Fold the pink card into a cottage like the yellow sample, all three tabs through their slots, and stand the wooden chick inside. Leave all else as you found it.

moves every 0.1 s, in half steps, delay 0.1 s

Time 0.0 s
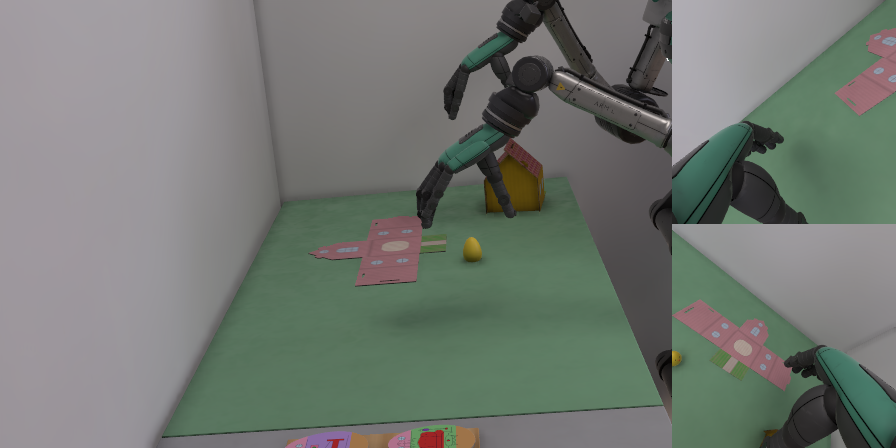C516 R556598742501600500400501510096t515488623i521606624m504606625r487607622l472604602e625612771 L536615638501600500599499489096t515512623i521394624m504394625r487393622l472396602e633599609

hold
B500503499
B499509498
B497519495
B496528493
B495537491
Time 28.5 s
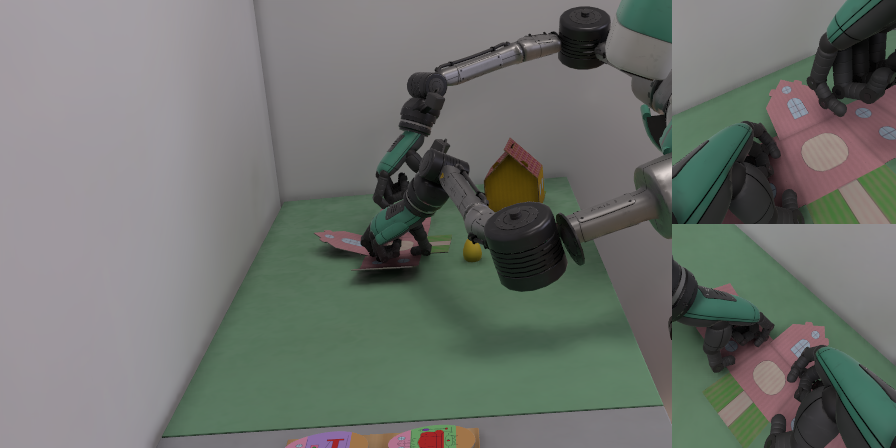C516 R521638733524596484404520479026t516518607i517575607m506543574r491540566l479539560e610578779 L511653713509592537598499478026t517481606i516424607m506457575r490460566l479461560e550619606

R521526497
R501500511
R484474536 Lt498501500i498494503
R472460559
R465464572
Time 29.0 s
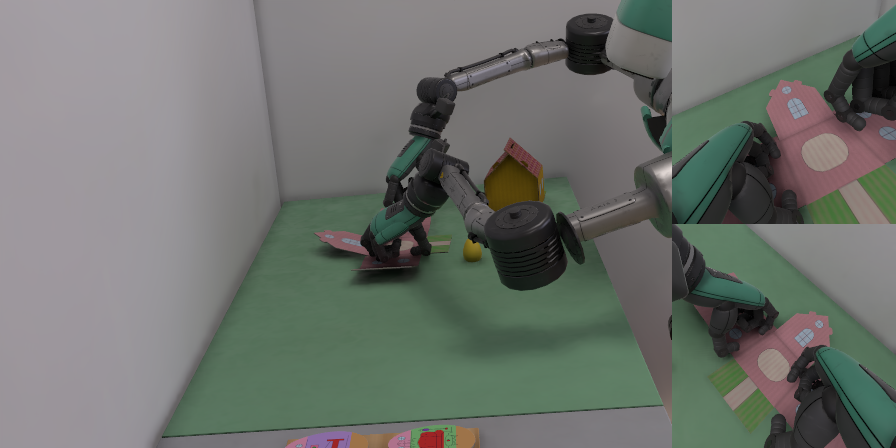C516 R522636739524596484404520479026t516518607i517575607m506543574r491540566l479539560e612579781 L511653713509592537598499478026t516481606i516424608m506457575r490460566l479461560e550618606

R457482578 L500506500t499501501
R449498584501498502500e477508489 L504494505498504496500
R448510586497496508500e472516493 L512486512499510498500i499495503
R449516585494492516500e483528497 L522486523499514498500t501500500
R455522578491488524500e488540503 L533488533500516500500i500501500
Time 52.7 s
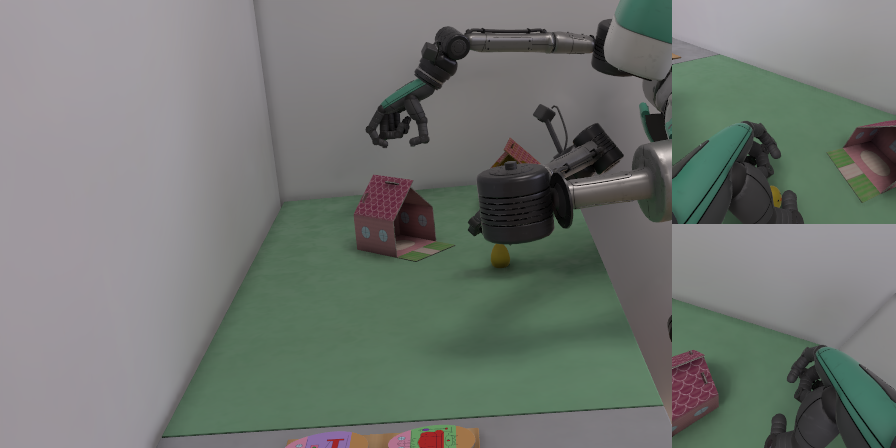C516 R517615768491596473405499530025t516519606i516575608m506543574r491540566l479539560e627583788 L547637688456571555579500562026t516482606i516425608m506457575r490460566l479461560e548603605

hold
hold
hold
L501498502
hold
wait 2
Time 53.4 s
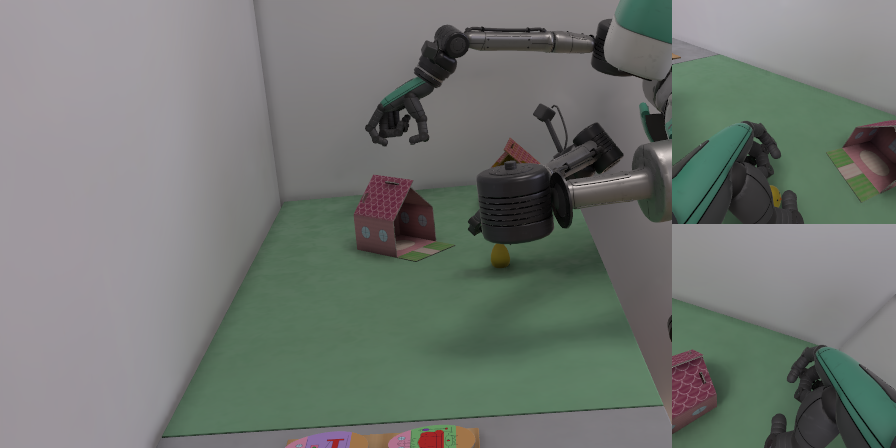C516 R517615768491596474405499530025t516519606i516575608m506543574r491540566l479539560e627583788 L548637688456571555579500562026t516482606i516425608m506457575r490460566l479461560e548603605

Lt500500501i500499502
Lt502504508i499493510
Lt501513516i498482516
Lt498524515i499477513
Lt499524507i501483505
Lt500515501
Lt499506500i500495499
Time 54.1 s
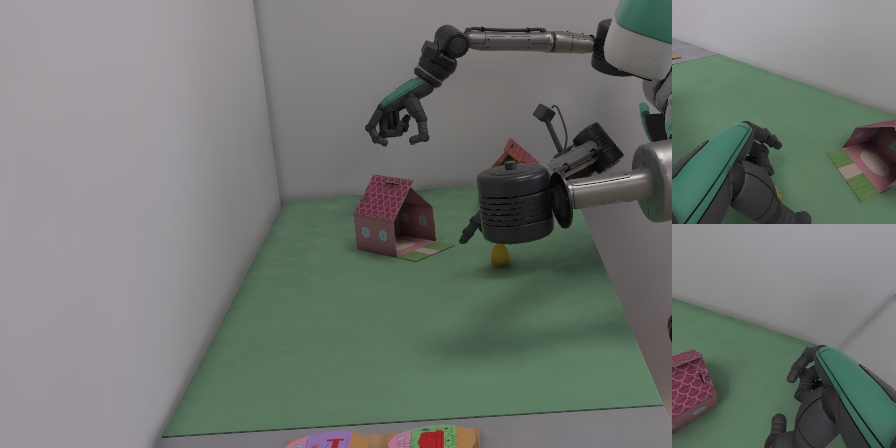C516 R517615768491596474405499530025t516519606i516575608m506543574r491540566l479539560e627583788 L548637688456571555579500562062t516505624i515399625m506457575r490460566l479461560e548603605

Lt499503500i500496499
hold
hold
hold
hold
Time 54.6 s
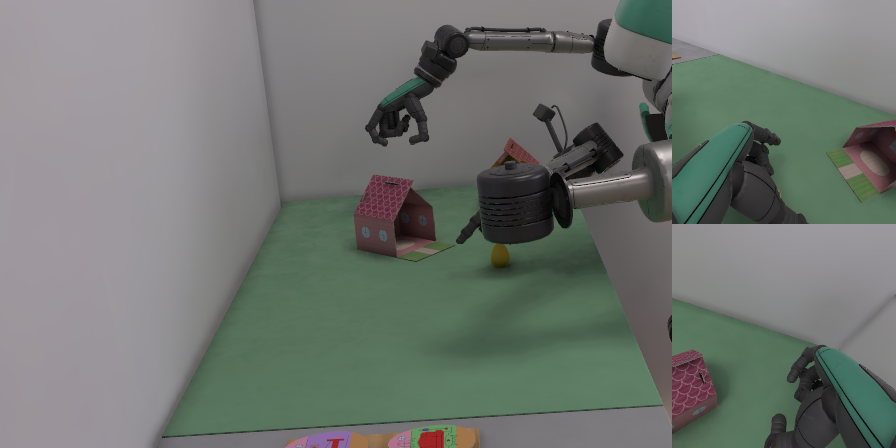C516 R517615768491596474405499530025t516519606i516575608m506543574r491540566l479539560e627583788 L548637688456571555579500562072t516512623i515394624m506457575r490460566l479461560e548603605

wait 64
B493504500
B480512500
B467521500
B462525500
B466522500
B479513500
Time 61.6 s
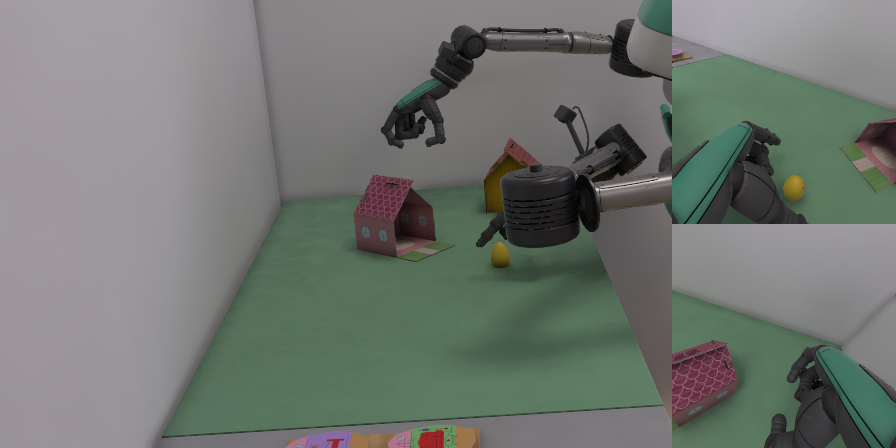C516 R528614757491596474405499530025t516519606i516575608m506543574r491540566l479539560e639583776 L559636677456571556579500562072t516512623i515394624m506457575r490460566l479461560e560603593

hold
hold
R494506507500498500500
hold
hold
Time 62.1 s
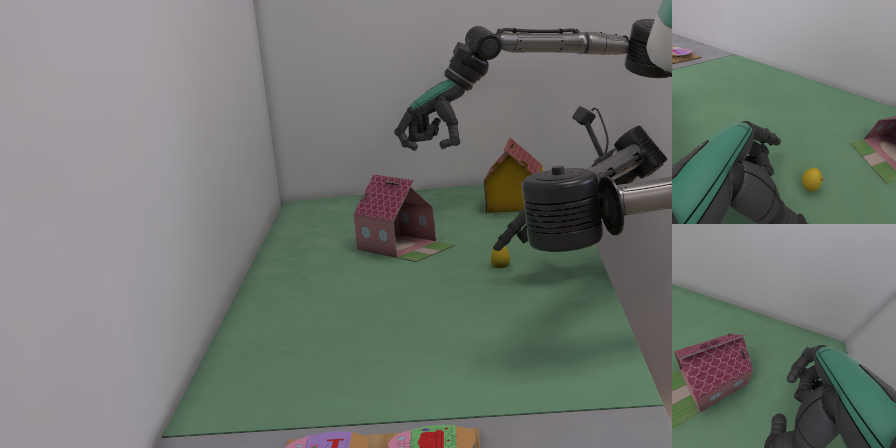C516 R530616756491596474405500530025t516519606i516575608m506543574r491540566l479539560e641584775 L561637676457571555579500562072t516512623i515394624m506457575r490460566l479461560e561603592

hold
hold
hold
hold
hold
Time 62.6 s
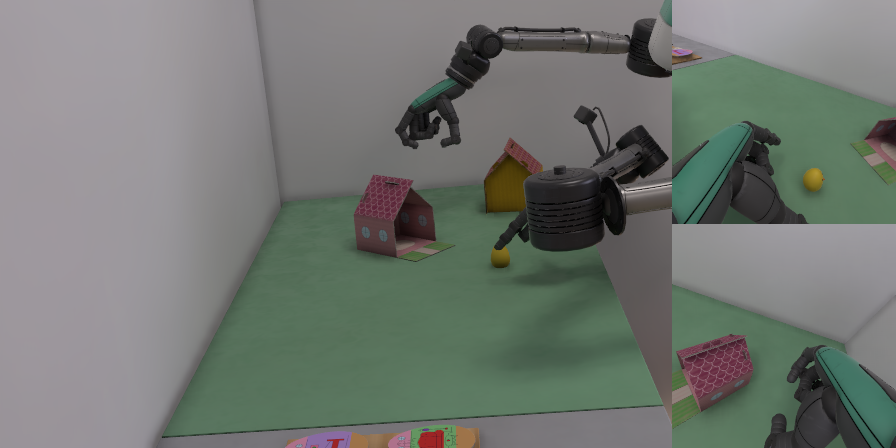C516 R530615755491596474404499529025t516519606i516575608m506543574r491540566l479539560e641583775 L561637675456571555579500562072t516512623i515394624m506457575r490460566l479461560e561603592

hold
hold
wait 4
L487512510t500490502i500510502
L475526523t500485502i500515502
L468532530t499485501i499515501
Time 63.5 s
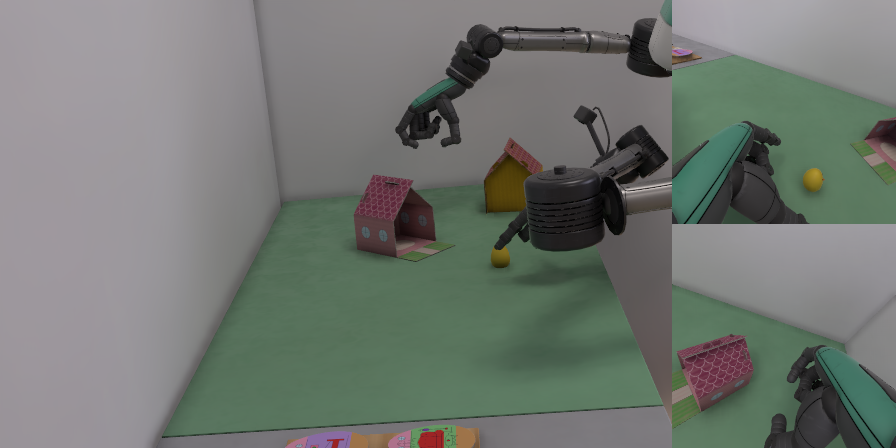C516 R530615755491596474404499529025t516519606i516575608m506543574r491540566l479539560e641583775 L560638676456571555579500562068t516510624i515397625m506457575r490460566l479461560e561603592

L470530530t499490500i499511500
L474526525t499491500i500511500
L479524521t500489500i501510500e500504513
L483522517i501506500m500500499r500500499l500500499
L487518515t500502500i500501500m501500500r501500500l499500500
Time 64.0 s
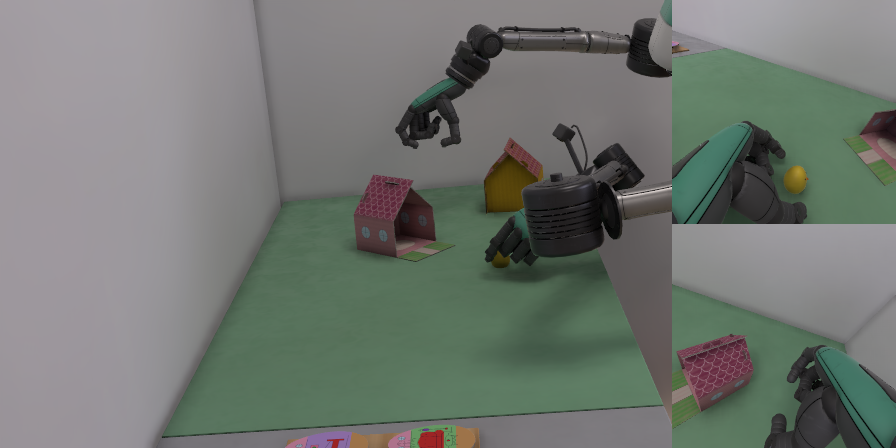C516 R530615755491596474404499529025t516519606i516575608m506543574r491540566l479539560e641584775 L553646683456571555578500562034t515488625i515420626m506457575r490460566l479461560e561606596

Lt500499500i500501500r501500500
Lt500495499i500507499r499500500
Lt501481497i501519496m500500497r499500497l501499498
Lt500499500i500499500m499500500r499500500l501500500
L500500500r500500501
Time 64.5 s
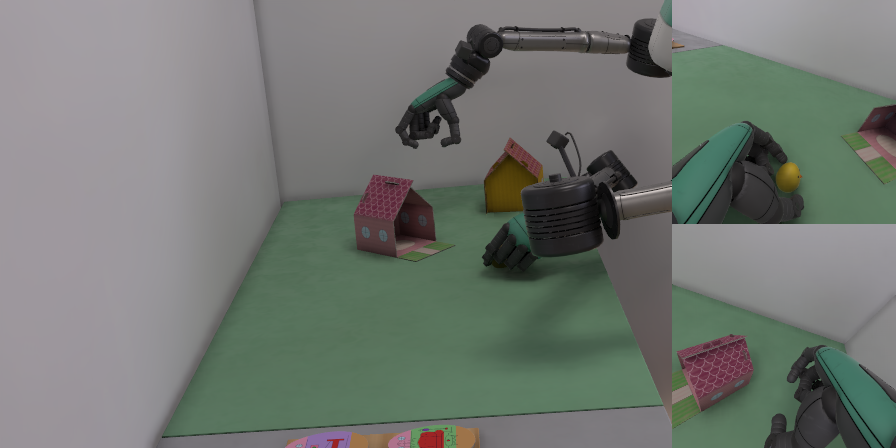C516 R530615755491596474404499529025t516519606i516575608m506543574r491540566l479539560e641584775 L552648685456571555579500562022t515480624i516430624m507456574r490460565l478461559e561607597

Li499489502
Lt500503500i499497500
Lt500494500i500505500
Lt500493500
Lt500494500i500505500
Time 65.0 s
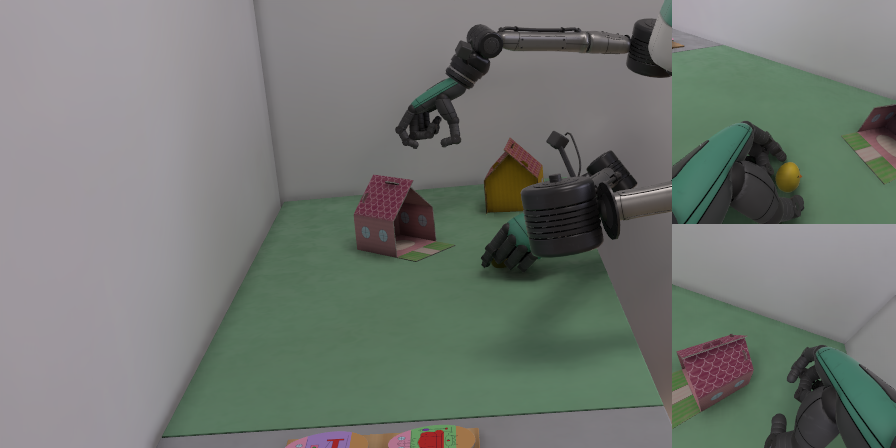C516 R530615755491596474404499529025t516519606i516575608m506543574r491540566l479539560e641584775 L552648685456571555579500562028t515483625i515423625m506457574r490460566l479461560e561607597

Lt500495500i500505500
Lt500495500i500505500
Lt500495500i500505500
Lt500495500i500506500
Lt500499500i500502500
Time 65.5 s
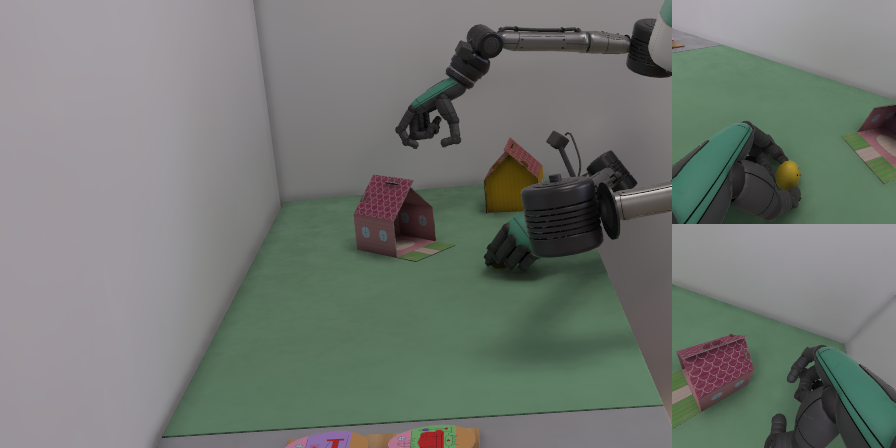C516 R530615755491596474404499529025t516519606i516575608m506543574r491540566l479539560e641584775 L552648685456571556579500562015t515474625i515431626m506457574r490460566l479461560e561607597

Lt500495498i500506498m500500499r500500499l500500499
Lt501490497i501510497m501500497r500500497l500500497
Lt501489497i501510497l501500497
Li501510498m500500497r500500497l501499497
Lt501489498m500500497r500500497l501499497
Lt501489497m500500497
Li502511497m500500497r500500497l500500498
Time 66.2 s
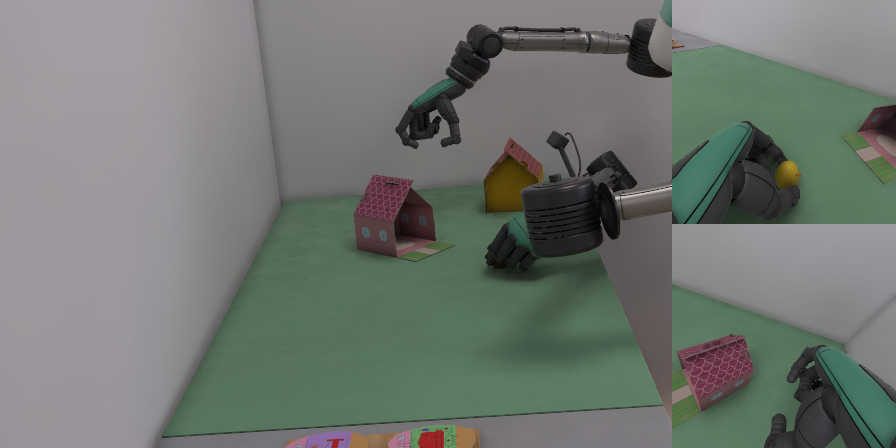C516 R530615755491596474404499529025t516519606i516575608m506543574r491540566l479539560e641584775 L552648685456571555579500562013t515472624i515433625m507456569r490460561l479460555e561607597

Lt501489497m500500497l500500498
L498484501m500500497r500499497l500499498
L497464504500498500500m500500497l500499498
L490448511e499476507
L482446522500498500500m500499498r500499499l500499499e500472518
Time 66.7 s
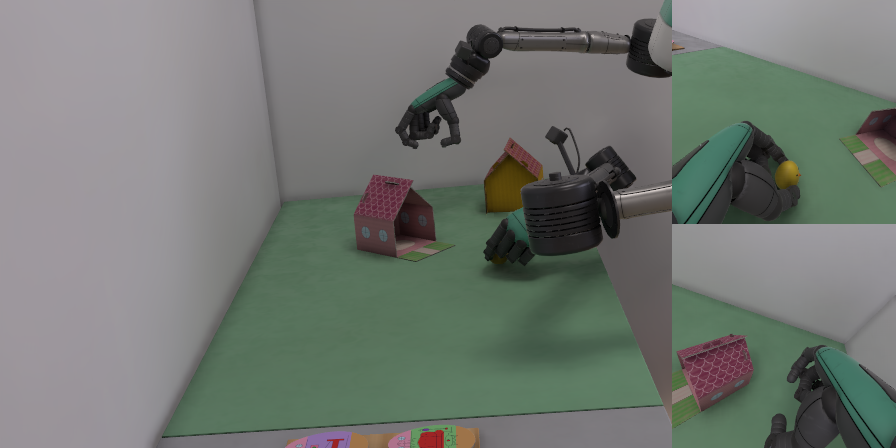C516 R530615755491596474404499529025t516519606i516575608m506543574r491540566l479539560e641584775 L551643685456571555578500562013t515472624i516433625m507456565r490459557l478459552e561605597

L468456539500496500500e500476529
L456476552500496500500e502488541
L445488561r500499499e503494545
L442496565501496502500e504498551
L444502564e508500554
